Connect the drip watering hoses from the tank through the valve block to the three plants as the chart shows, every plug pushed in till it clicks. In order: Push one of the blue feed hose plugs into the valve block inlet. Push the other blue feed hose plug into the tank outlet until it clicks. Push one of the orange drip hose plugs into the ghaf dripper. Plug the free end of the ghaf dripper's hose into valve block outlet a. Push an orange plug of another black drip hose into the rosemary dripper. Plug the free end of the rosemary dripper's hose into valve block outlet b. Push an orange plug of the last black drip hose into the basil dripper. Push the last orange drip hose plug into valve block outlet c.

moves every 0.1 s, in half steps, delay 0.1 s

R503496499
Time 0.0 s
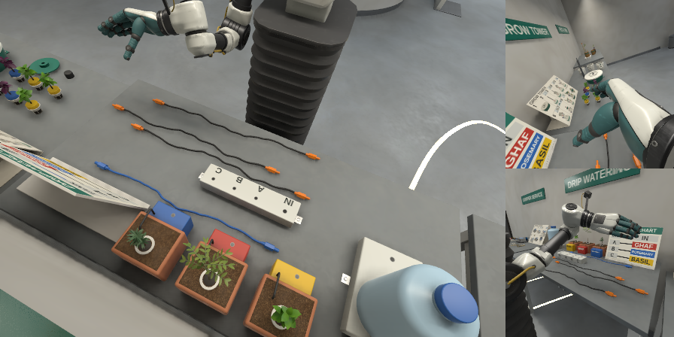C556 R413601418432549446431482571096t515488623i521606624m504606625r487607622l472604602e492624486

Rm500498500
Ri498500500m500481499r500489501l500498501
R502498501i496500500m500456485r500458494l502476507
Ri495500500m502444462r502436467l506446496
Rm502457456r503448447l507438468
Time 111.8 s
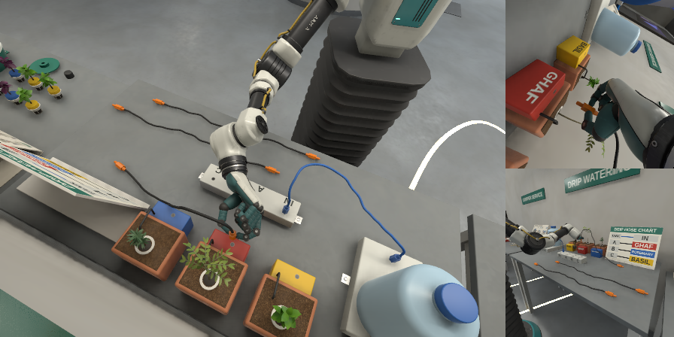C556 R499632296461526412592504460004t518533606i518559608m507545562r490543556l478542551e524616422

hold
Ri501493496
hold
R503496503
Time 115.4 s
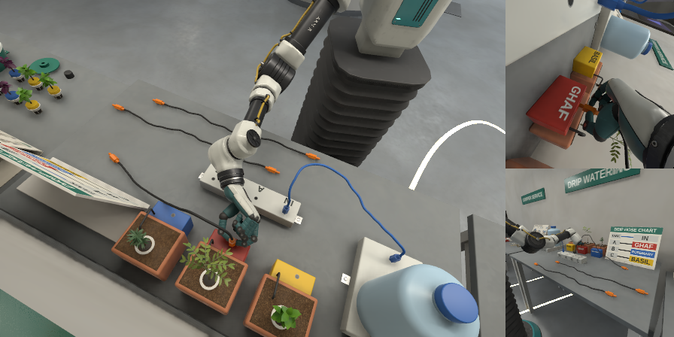C556 R499646296463537415592502461004t516533606i518559608m507545562r490543556l478542551e526616418

R503506505501500498500t505525483i506476481m500500501l500499501
R501512504t505527481i506474479
R500516506499500496500t506528480i507473478
R502514507498500493500l501500500
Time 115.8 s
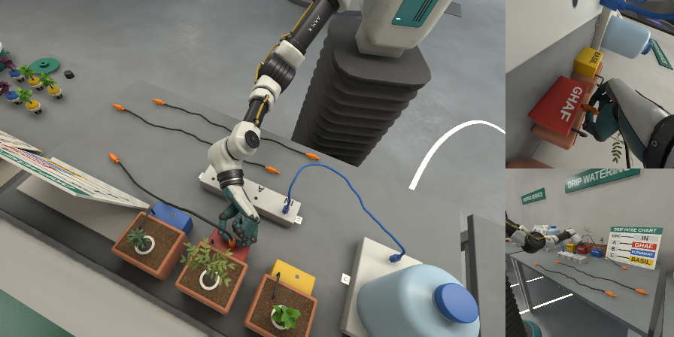C556 R499647296463537415592501461003t516534606i518559608m507545563r490543556l478541551e526616418

R502518507m500500499
R503520505499500496500
R503522505501500496500
R502522507501498496500
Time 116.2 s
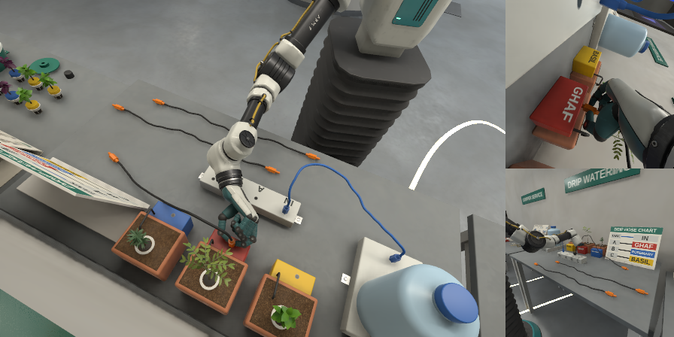C556 R499648296464536414592496460003t515535606i518560608m507545563r490543556l478541551e525615418

R502524507
R504524506503500497500
R504524506
hold
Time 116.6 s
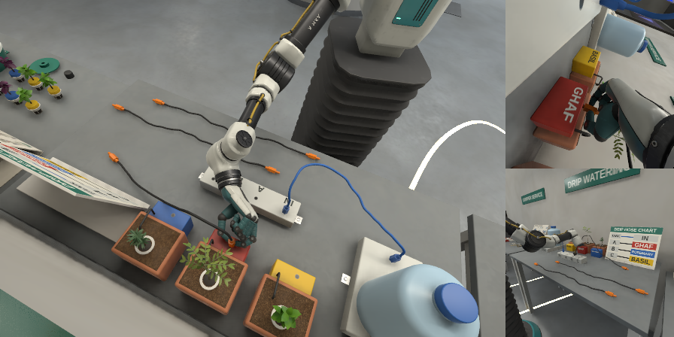C556 R499648296465536413592495461003t514535606i518560608m507545562r490543556l478541551e525615417

hold
R506522506505500504500
R508522507506500506500
R508522507508500509500
R508518507
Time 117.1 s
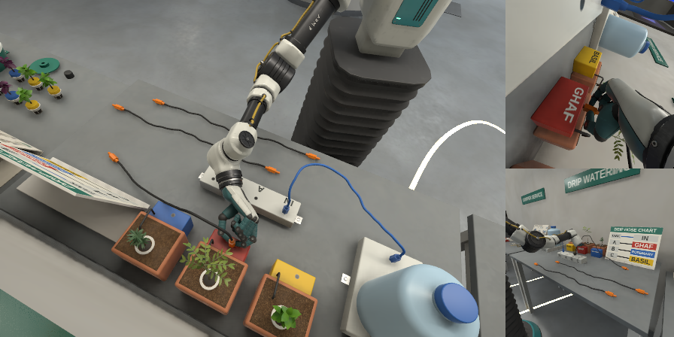C556 R499648296464536414592498461003t515535606i518560609m507545562r490543556l478541551e526615418

R506512506503500503500
hold
hold
R506506506506500502500t505522486i505477484
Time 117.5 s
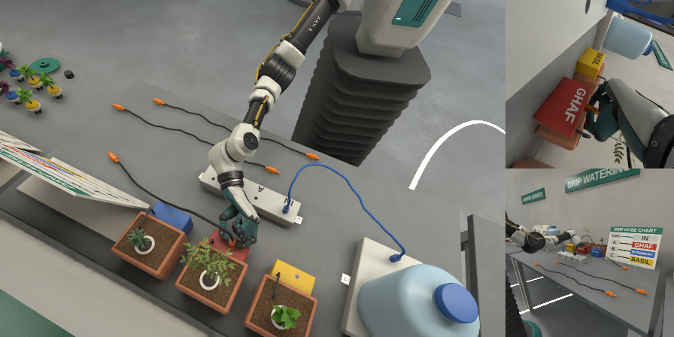C556 R499649296463536414592501460003t515535606i518560609m507545562r490543556l478541551e526616418

R506500506505500504500t502508496i502491496
R506496506t500499500i500501500
R506496508501498503500t500497500i500503500
R509494511t499495501i499506499
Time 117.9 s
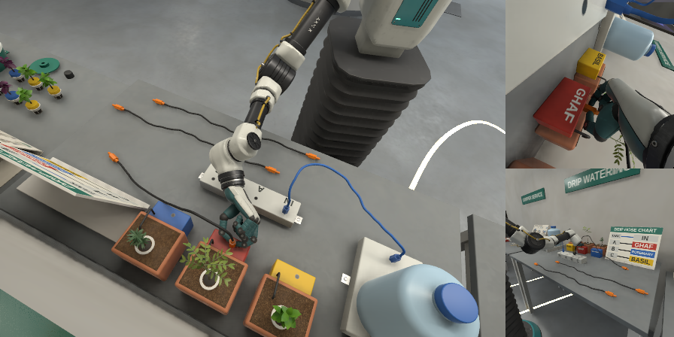C556 R499649297462537415592504461004t515534607i518560609m507545562r490543556l478541551e527617419

R511490516t501490500i499510499m500499505r500498503l500500503
R513486525i499507499m500498507r500497504l500499503
R514484534t502496499i500503499m500498508r500498506l501498506
R520478542m500500506
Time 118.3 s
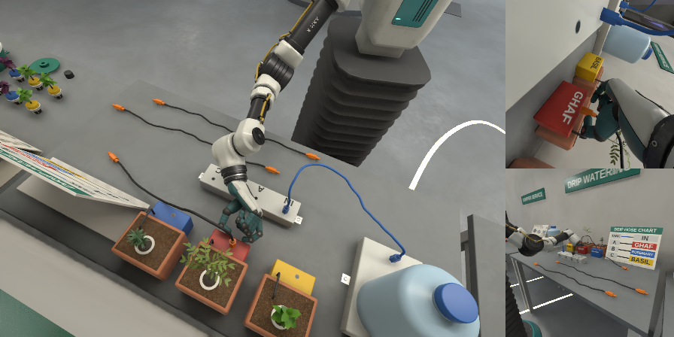C556 R501648301463537415592504461017t515524607i517569608m507543568r490541559l478541554e526618423

R519476544502502501500t501501500m500500505r500500502l500500503
R504486539509508497500r500500502l500500502
R484500537520516492500r500499503l500500502
R467512544532524487500r500500502
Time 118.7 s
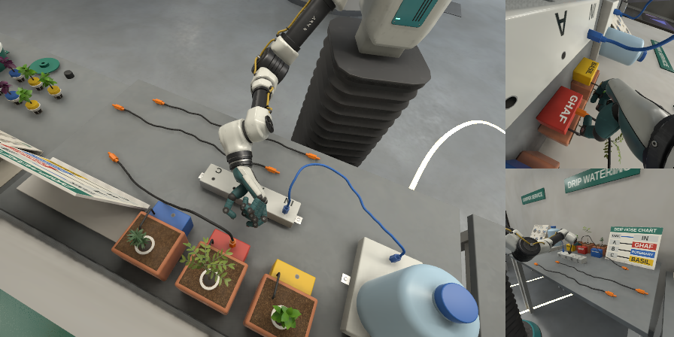C556 R502645310460542419591505458016t517525607i517569608m507543574r490540563l478540558e524621433

R458516551537530485500r500500502
R450514561539532485500
R444510566536534487500
R453508560526540492500
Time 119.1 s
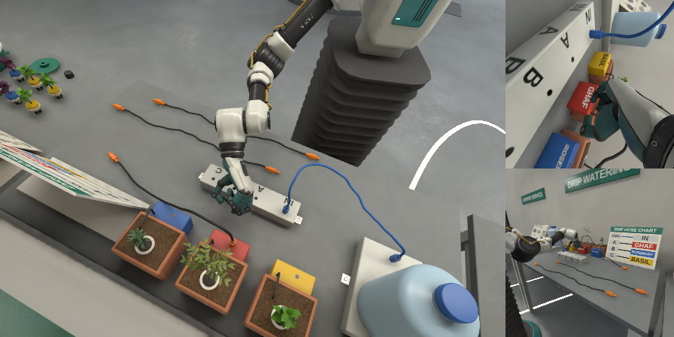C556 R492650322451565442581509442016t517525607i517569608m507543574r490540565l479540559e520619437

R462504551516550495500
R468500546511554497500
R466498546511554499500
R463500549510554501500
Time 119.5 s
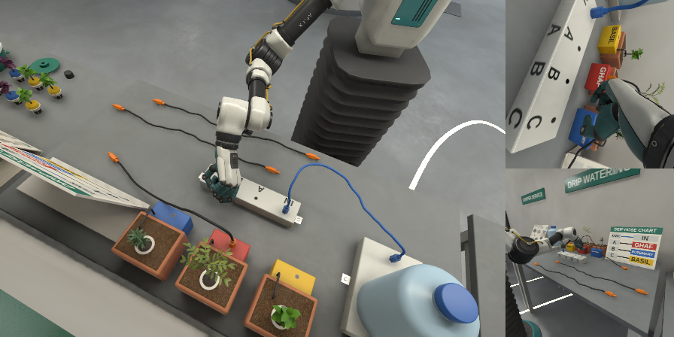C556 R482651334438573471556515419016t517525607i517569608m507543574r490540566l479540559e518619441

R460500550510552501500
R460500552511552499500
R460498552511554499500
R461496548511554499500
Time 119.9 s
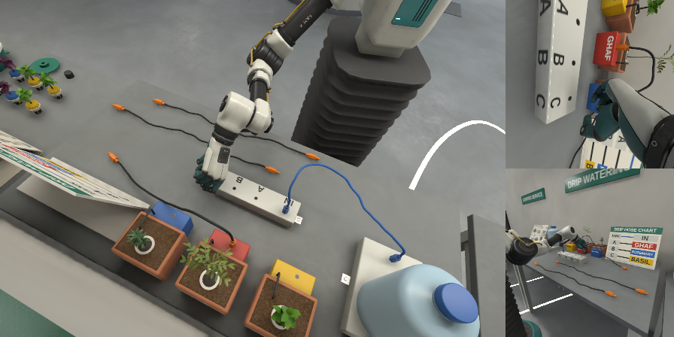C556 R473652345433574501522522405016t517525607i517569608m507543574r490540566l479540559e519620443

R462496544511552499500
R464496545506552502500
R463494547502550507500
R462492551494548513500
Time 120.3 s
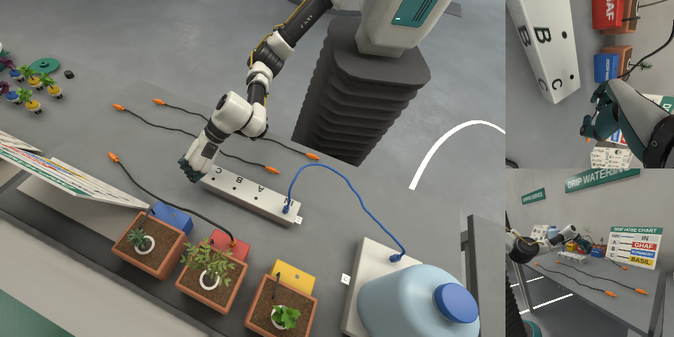C556 R465652356439573530485527405016t517525607i517569608m507543574r490540566l479540559e520620439

R463490553487548519500
R469490549484546522500
R474488542484546522500
R478488535487542521500
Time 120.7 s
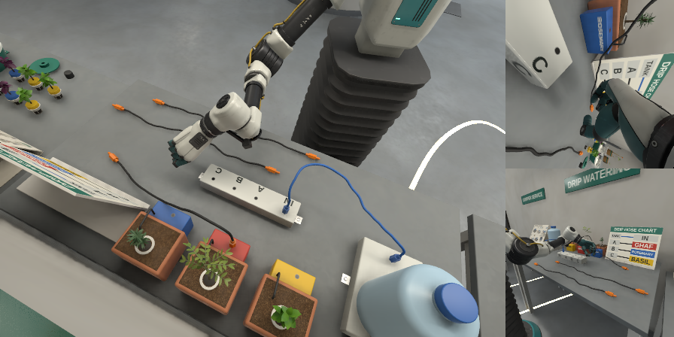C556 R457650366443570543454516413016t517525607i517569608m507543574r490540566l479540559e519620442

R482488530487536519500
R487490519492522512500
R494494511496512507500
R499494504
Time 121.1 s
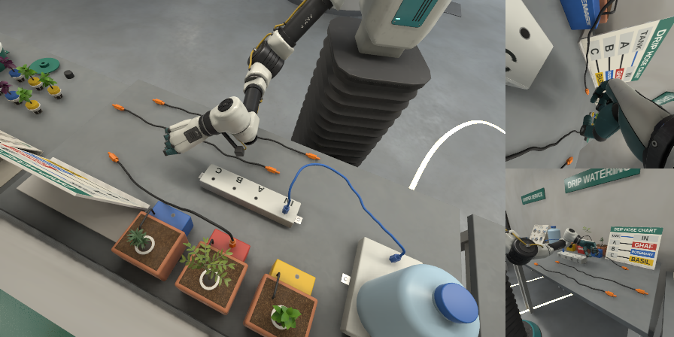C556 R453648373446567551432501427016t517525607i517569608m507543574r490540566l479540559e520620442

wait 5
R502498501
hold
hold
hold
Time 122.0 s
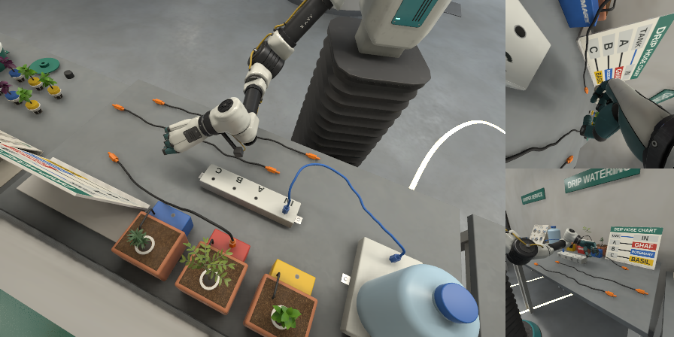C556 R453648373446567551431500428016t517525607i517569608m507543574r490540566l479540559e520620441

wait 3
B499499501
B497495502
B495489505
B492482508
B489477510
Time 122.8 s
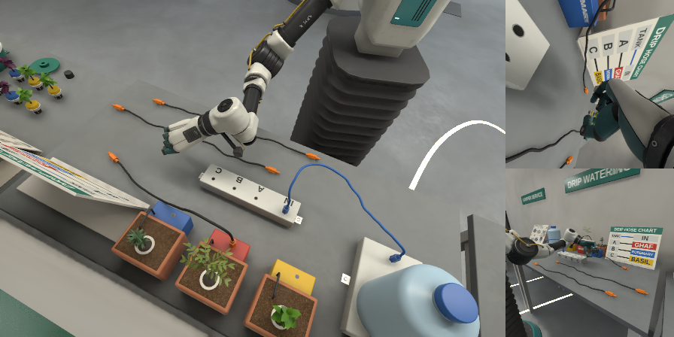C556 R452648373446567551431500427016t517525607i517569608m507543574r490540566l479540559e518620442

B487472513
B485468515
B483465516
B482463517
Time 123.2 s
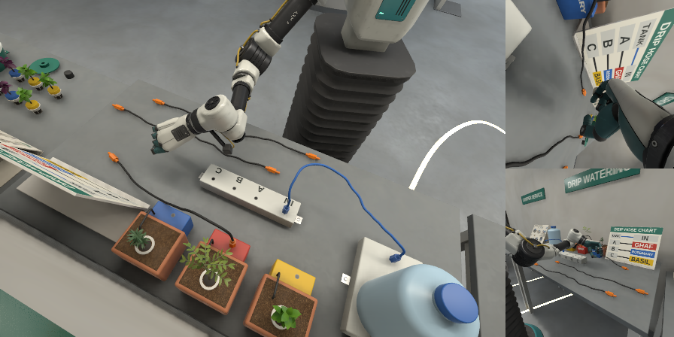C556 R443648373444567549434500425016t517525607i517569608m507543574r490540566l479540559e508620444

B482461518
B482460519
B482461518
B482462517
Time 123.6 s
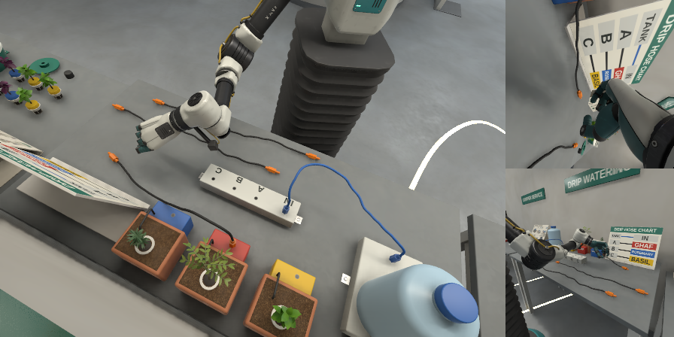C556 R432648373441567546438500421016t517525607i517569608m507543574r490540566l479540559e493620447

B483464516
B485468515
B486472513
B488476511
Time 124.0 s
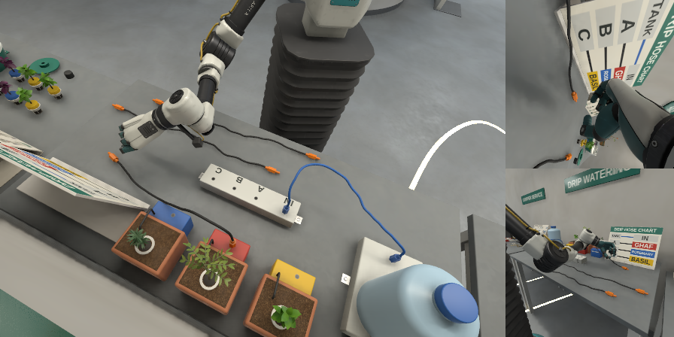C556 R421648372439567543442500418016t517525607i517569608m507543574r490540566l479540559e479620449

B491481509
B494487506
B497493503
hold
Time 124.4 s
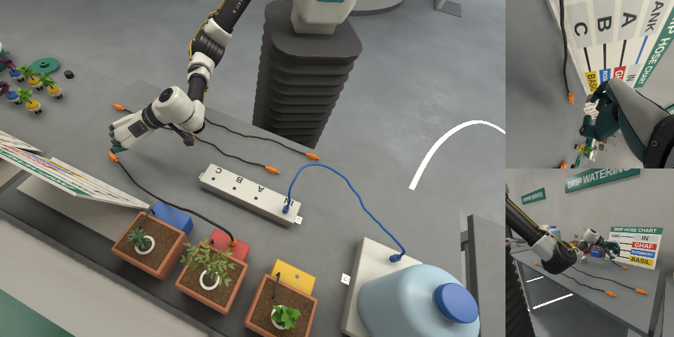C556 R415648372438567541444500417016t517525607i517569608m507543574r490540566l479540559e471621450

hold
hold
hold
hold
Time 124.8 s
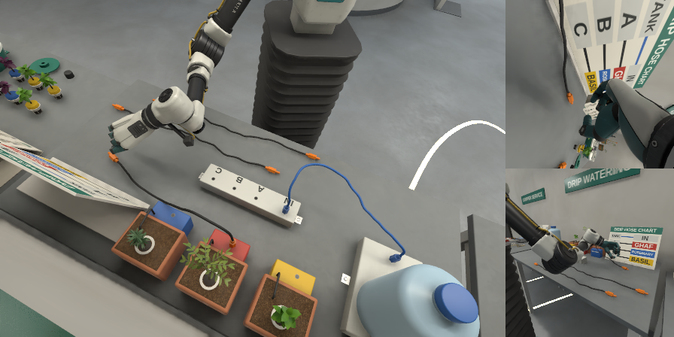C556 R416648371438567541444500417016t517525607i517569608m507543574r490540566l479540559e470621450

hold
hold
hold
R486500491501506504500
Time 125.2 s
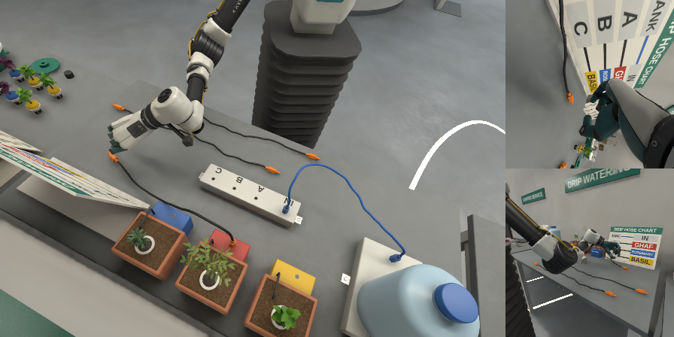C556 R415648371438567541444500417016t517525607i517569608m507543574r490540566l479540559e470620450

R467504479504512508500
R458514469506514508500
R454522468508514509500
R468528477506508506500
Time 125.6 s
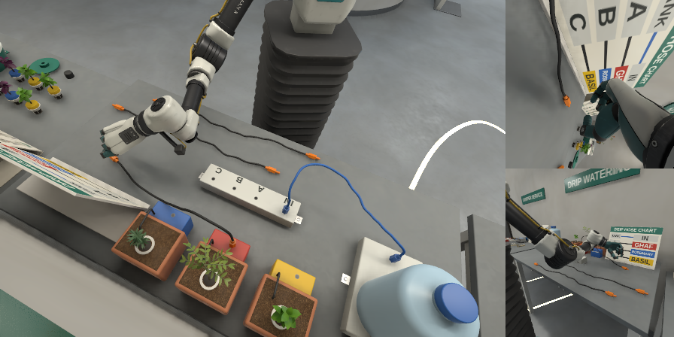C556 R409650367439563547439499421016t517525607i517569608m507543574r490540566l479540559e474619441

R487528489
R500520500
hold
hold
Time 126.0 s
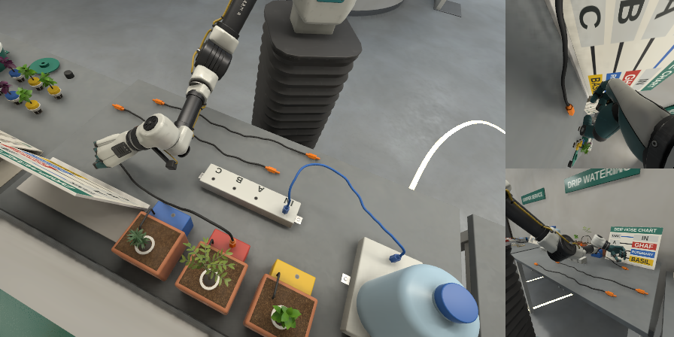C556 R405656364439560551436500423016t517525607i517569608m507543574r490540566l479540559e478617433

hold
R501496503
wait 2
R501494504
hold
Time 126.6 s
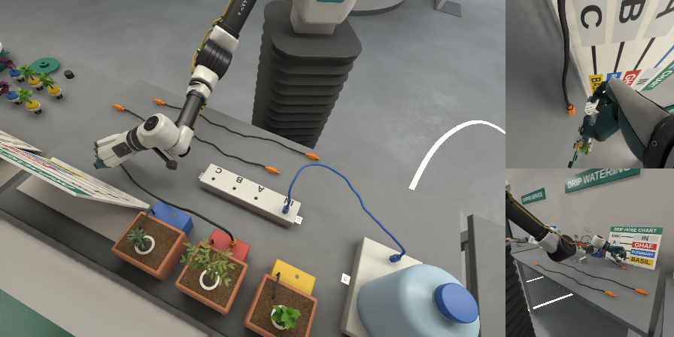C556 R405656364439560551436500423016t517525607i517569608m507543574r490540566l479540559e478618433

hold
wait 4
R495508509t501502499i500498499
R489522515500502500500t501507498i501493498m500500498r500500498l500500499
R484532522t500503499i500497499m499500500r499500500l500499500
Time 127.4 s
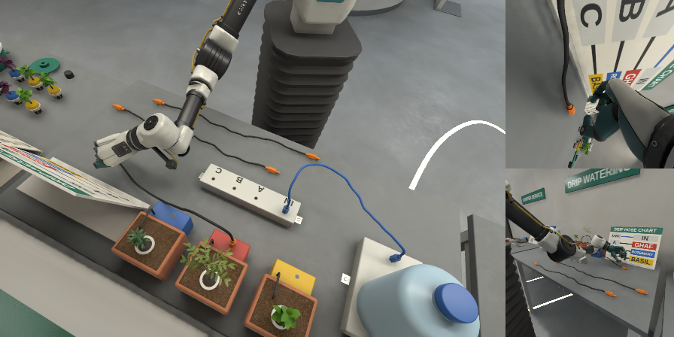C556 R404657365439560551436500423015t517525606i517568607m507543574r490540566l479540559e477618433

R485534520t501508498i501493498m500500498r500500498l500500498
R491534516t500498501i500502501m500500502r500500502l500500501
R497528508
R501520503i499504502r500500502
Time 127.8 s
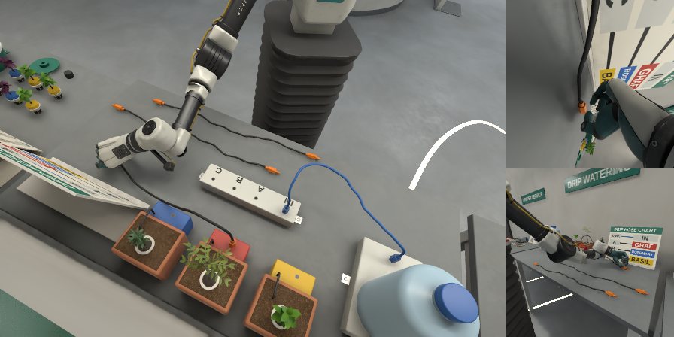C556 R401665369439560552435500424006t518532605i518562606m506543572r490540564l478539558e477618434

R502512501
hold
hold
hold
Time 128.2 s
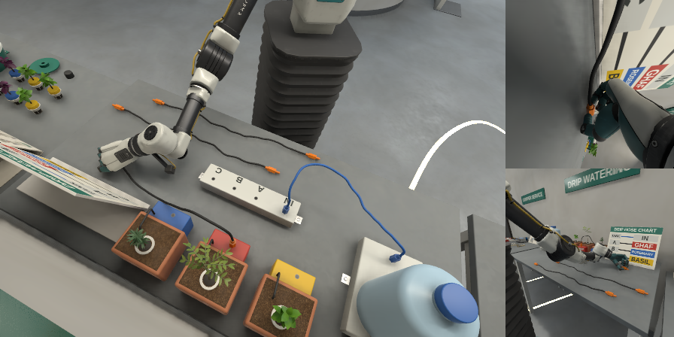C556 R401669369439560552435500424012t517528606i517566608m506543575r490540566l478539560e479618433

Rt501505500i501495500
hold
Ri501495500
Rt500502500i500495500
Rt500500499i500497498m500500499
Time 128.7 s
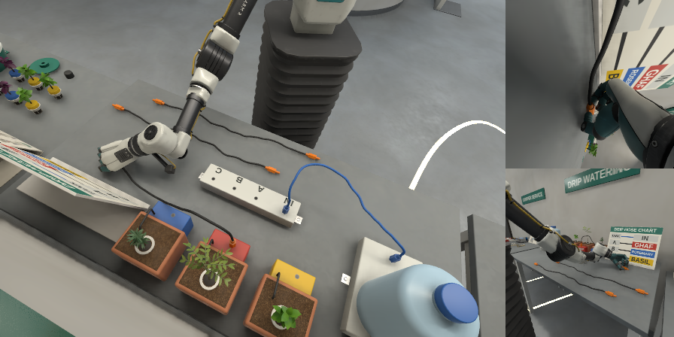C556 R401669369439560552435500424006t517531606i518562608m506543575r490540566l478539560e479618433

Rt501507496i502491495m500500497r500500497l501500498
Rt502514493i503486491
Rt502512494i502489494m500500497r500500497l501500497
R503492503t501508497i501492497m500500497r500500497l501500497
